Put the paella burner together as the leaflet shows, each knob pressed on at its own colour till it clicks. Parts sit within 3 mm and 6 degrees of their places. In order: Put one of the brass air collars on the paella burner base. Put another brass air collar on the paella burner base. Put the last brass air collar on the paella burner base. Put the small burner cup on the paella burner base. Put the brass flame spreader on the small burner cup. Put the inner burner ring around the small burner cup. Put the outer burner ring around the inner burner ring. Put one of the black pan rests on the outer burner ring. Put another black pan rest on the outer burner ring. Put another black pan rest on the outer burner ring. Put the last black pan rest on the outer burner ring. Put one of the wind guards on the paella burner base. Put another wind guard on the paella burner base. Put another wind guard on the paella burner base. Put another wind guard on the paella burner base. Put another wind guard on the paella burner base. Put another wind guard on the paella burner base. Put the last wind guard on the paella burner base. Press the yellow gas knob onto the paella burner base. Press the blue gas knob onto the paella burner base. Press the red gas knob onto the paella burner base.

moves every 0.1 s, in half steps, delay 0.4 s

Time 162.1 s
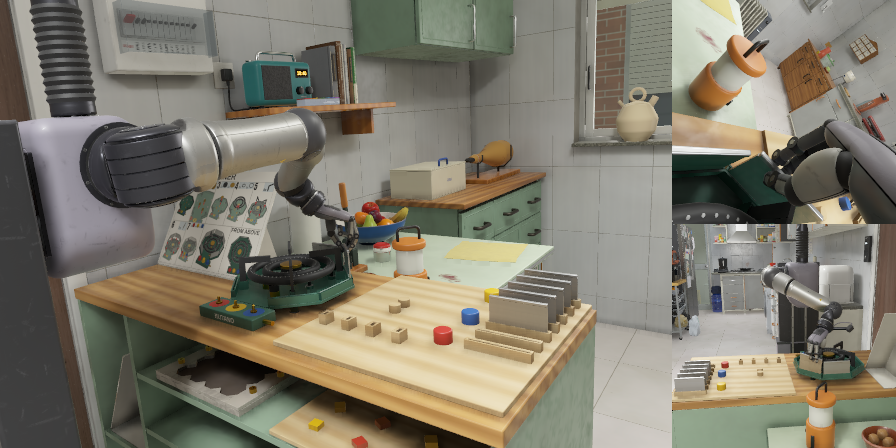C512 R502578540512599495599489508000t513532604i520543605m503543604r492536547e486509470

R500480498
R498484500
hold
hold
hold
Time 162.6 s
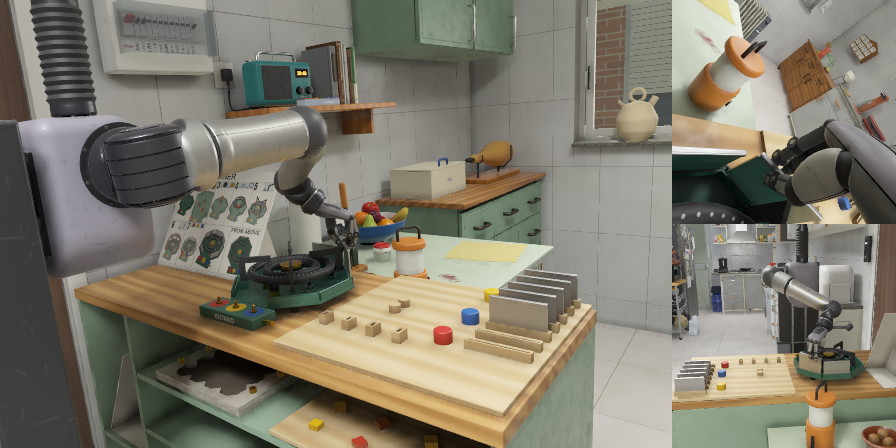C512 R502577540512599496599489508000t512532604i520542605m503543604r492536547e487508470

hold
R498498500498502500500
R498500502494504501500
R498502502492504501500
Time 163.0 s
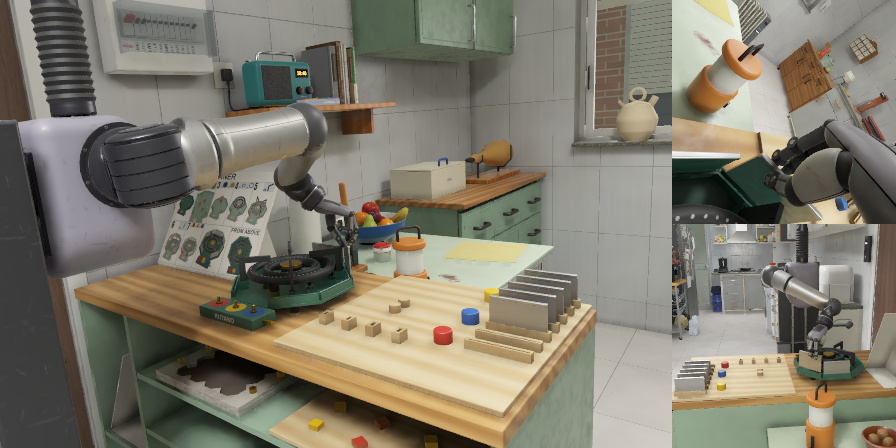C512 R502575540512599496599489508000t512532604i520542605m503543604r492536547e487507469

R500502502
R498504500
R498504498t500517493i497488495
R498504498
R498506500i495488494
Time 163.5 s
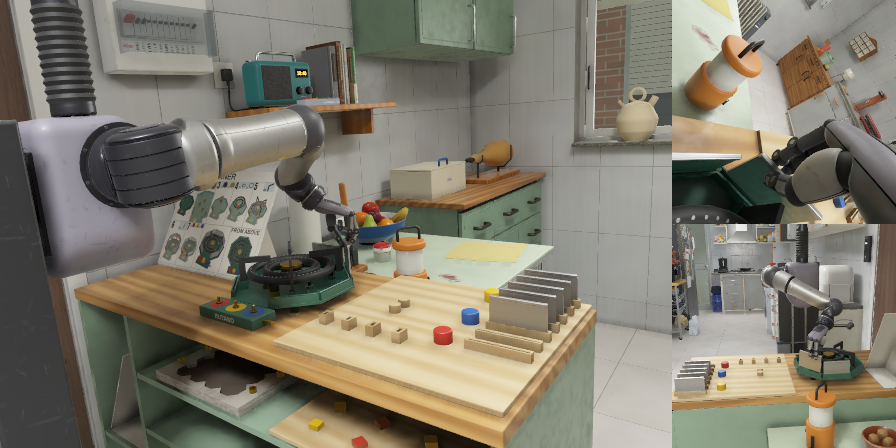C512 R502575540511599493599490507000t512532604i520542605m503543604r492536547e486508471

R498506502
R498506504
R496506504502500500500
R498498500500500500500
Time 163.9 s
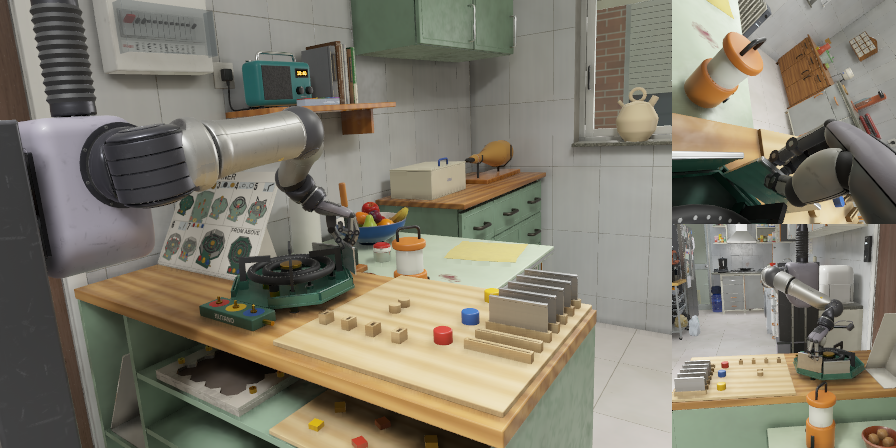C512 R502576540511599492599490507000t511532604i522540605m503544605r492536547e485508471

hold
Rt504518493i495492496
hold
hold
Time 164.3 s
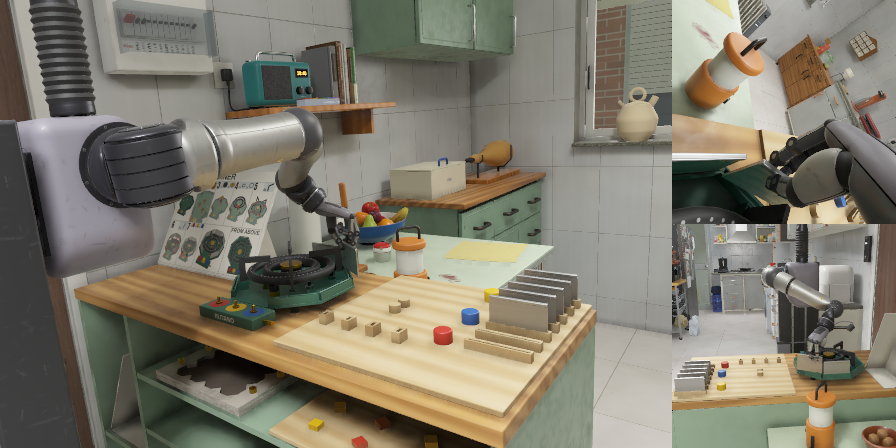C512 R502577541511599493599489506000t509531604i521538604m503544605r492536547e484509472

Rt505519492i496492496m501490494
hold
R498494498
R498490498
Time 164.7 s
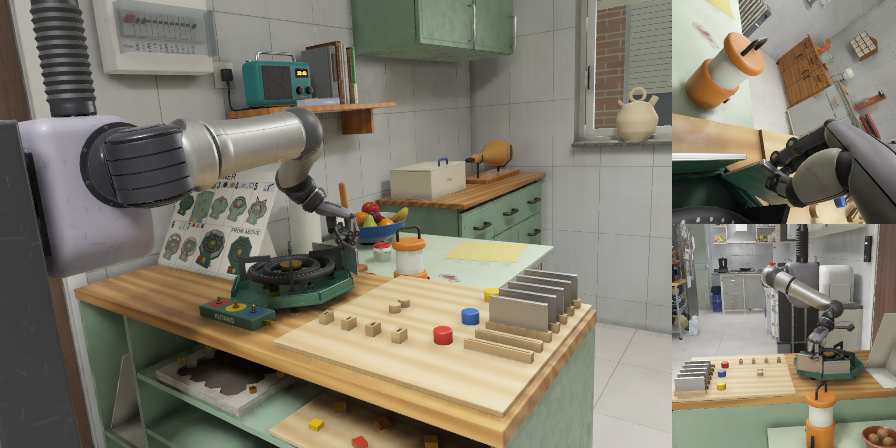C512 R502577541511599492599490506000t510531604i521539604m503544605r492536547e485509472

R498488500
R498488500
R498490500
hold
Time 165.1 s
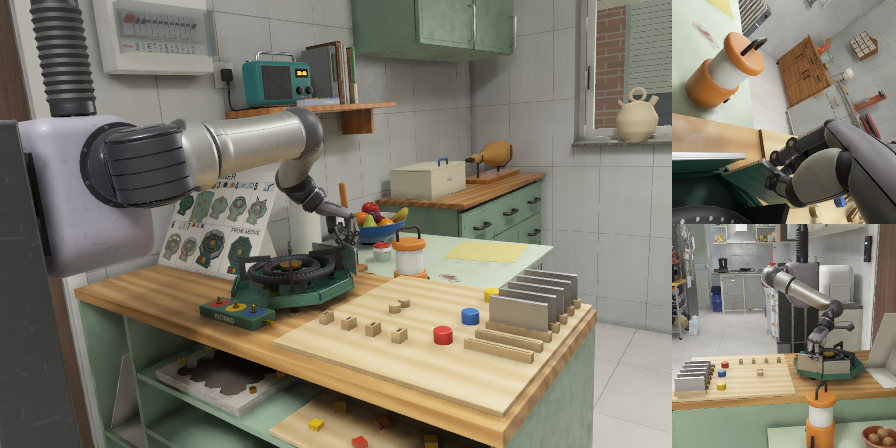C512 R502576540511599492599490506000t510531604i522539604m503544605r492536547e485509471

hold
hold
Rt506519492
R498498500498506500500
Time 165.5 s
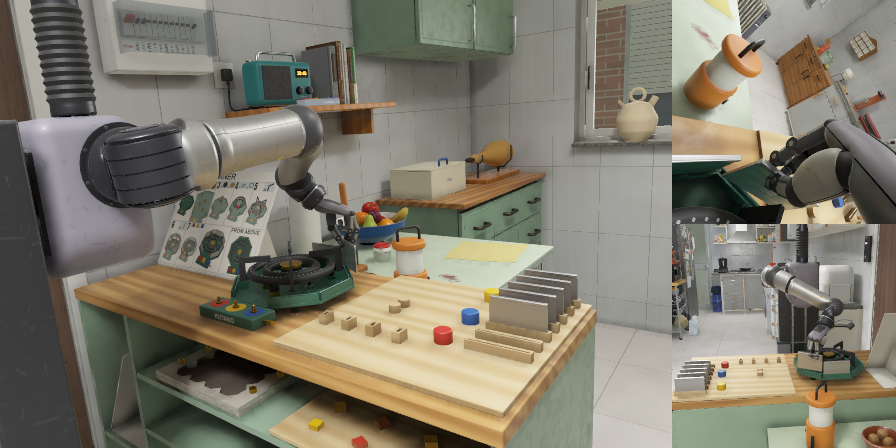C512 R502575540511599492599490506000t510531604i522539604m503544605r492536547e485508471

R498500500496512500500
R498502500496518500500
R498502500496520500500
R500500498496520498500
R500500498494518497500
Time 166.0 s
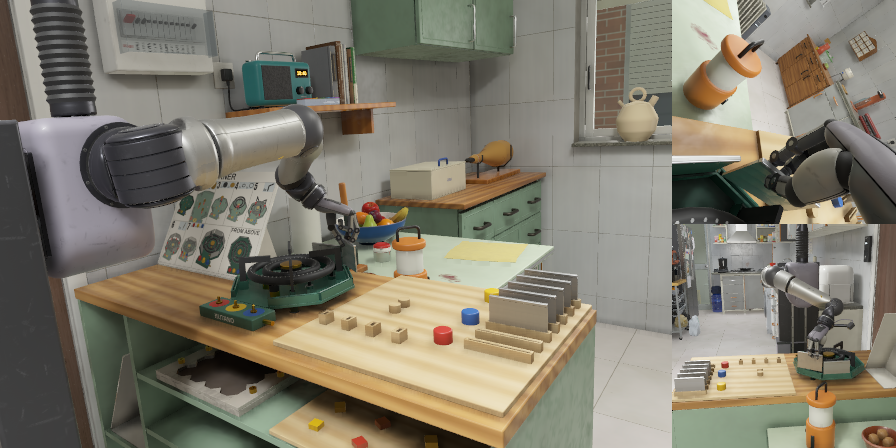C512 R503575540511599492599490506000t511531604i522539604m503544605r492536547e485508471

R500500498494518499500
R498502500494518499500
hold
R498502500
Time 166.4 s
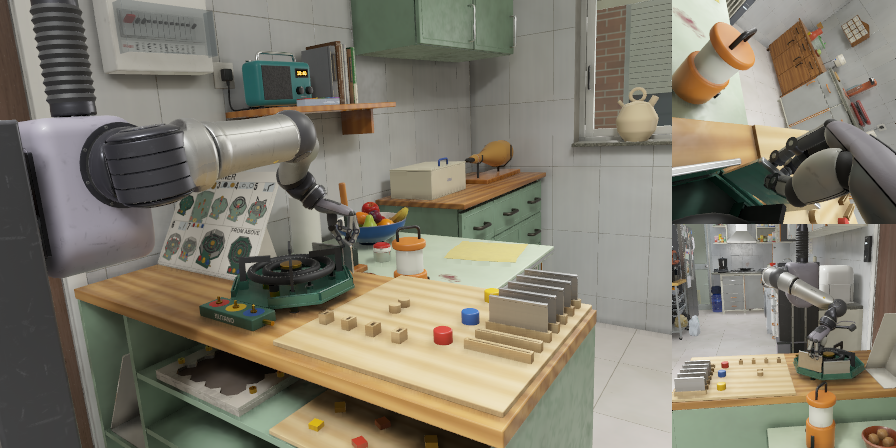C512 R503575540510599488599489495000t511531604i522539604m503544604r492536547e481510474

R498502498
R498504498t506520491
R498506498
R498508500
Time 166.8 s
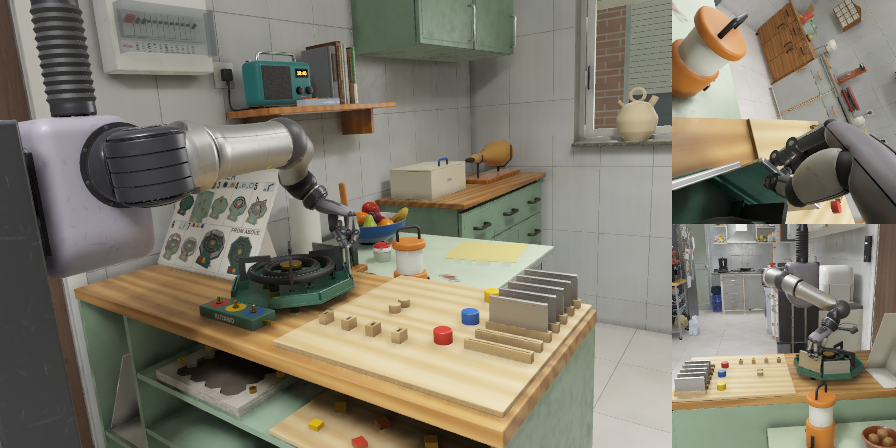C512 R503576540509598484598489486000t511531604i522539604m503544604r492536547e477513477

R498508504
R498498500
hold
hold
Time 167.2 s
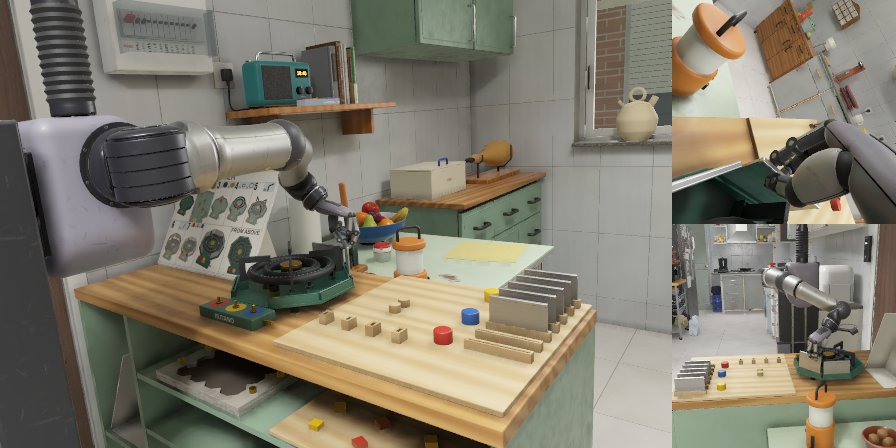C512 R503576540509598484598489485000t511531604i522539604m503544604r492536547e476513478

hold
hold
hold
R498494500
